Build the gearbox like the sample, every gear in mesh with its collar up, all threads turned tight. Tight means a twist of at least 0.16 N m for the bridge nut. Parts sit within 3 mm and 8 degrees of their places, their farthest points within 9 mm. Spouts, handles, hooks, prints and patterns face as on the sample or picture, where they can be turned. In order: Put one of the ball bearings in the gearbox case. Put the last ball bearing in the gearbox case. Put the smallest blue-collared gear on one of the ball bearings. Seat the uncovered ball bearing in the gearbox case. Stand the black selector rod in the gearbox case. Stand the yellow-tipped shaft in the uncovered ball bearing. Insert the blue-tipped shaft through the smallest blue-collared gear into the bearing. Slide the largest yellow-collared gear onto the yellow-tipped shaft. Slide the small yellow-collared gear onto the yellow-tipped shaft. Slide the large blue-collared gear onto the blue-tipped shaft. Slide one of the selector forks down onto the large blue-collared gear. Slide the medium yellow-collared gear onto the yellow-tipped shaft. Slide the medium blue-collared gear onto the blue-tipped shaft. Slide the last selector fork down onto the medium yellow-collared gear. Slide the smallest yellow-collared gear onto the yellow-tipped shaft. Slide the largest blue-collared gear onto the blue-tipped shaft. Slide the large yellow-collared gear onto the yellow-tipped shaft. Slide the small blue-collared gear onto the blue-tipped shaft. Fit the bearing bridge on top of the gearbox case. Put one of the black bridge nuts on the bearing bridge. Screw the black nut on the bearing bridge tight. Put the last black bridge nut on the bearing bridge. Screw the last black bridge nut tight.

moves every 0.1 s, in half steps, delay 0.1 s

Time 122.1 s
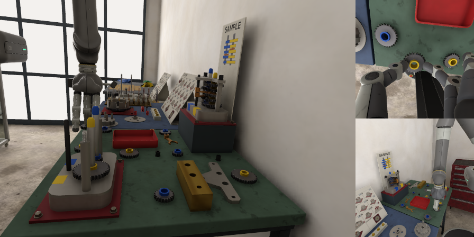C514 R422554440501600497530497405032t500473675i530607670m500529678r470605671e410390436

R532418458500472500500i500493504e458440416
R547436435500458500500i500496502r500497501e484458409
R554452424500450502500e499470413
R554460422500450502500i500498500r500497501e502478422
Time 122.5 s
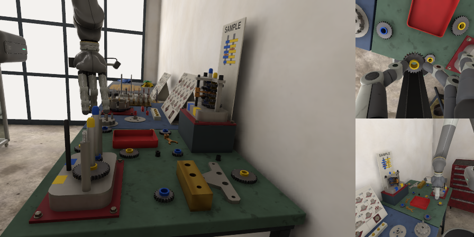C514 R430538429502600498553498415032t500473675i530601674m500529678r470599675e401376417

R550464424500450500500i500497501r500496501e499482427
R546464425500450500500e493486432
R544464423498452500500i500496502r500498501e488488440
R543464419498452500500e483488445
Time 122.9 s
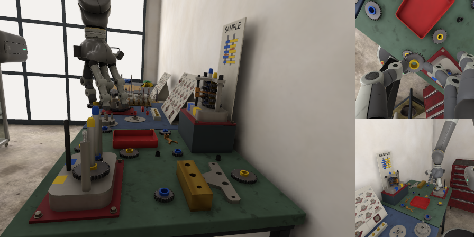C514 R441530412501600499581498441032t500473675i530598675m500529678r470595676e400371400

R539462414500450500500
R534462410500450500500
R530462407500450500500
R526462407498448500500
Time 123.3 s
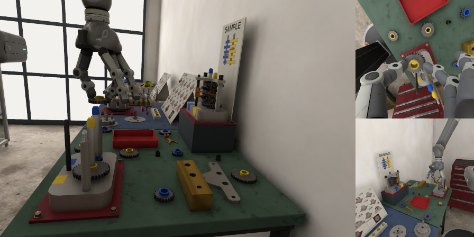C514 R449521393502600500597498476032t500473675i530595676m500529678r470595676e396369388

R524462404498448500500
R521462402498450502500
R521468402498452502500
R520476410498454500500
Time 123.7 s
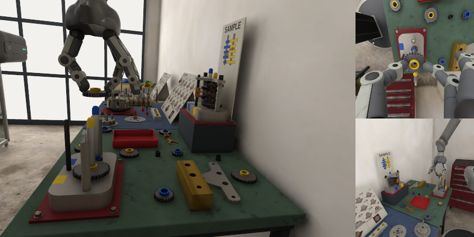C514 R454513371501600501599499514032t500473675i530595676m500529678r470595676e391368382

R515498429498462500500
R508528453498474500500
R505542474500486502500
R503538490
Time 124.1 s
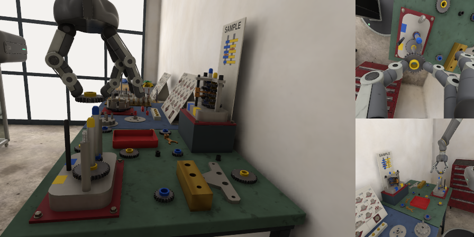C514 R457516357501600501592499539032t500473675i530595676m500529678r470595676e395369376

R500522498
R498508502498500498500
hold
hold
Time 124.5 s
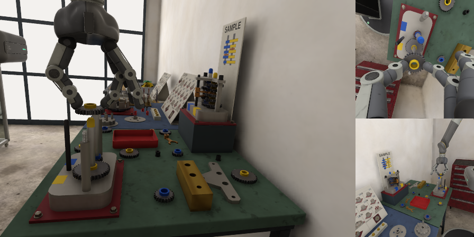C514 R457520356501600501592499540032t500473675i530595676m500529678r470595676e401371374

hold
R500506500
R500516500
R500522500
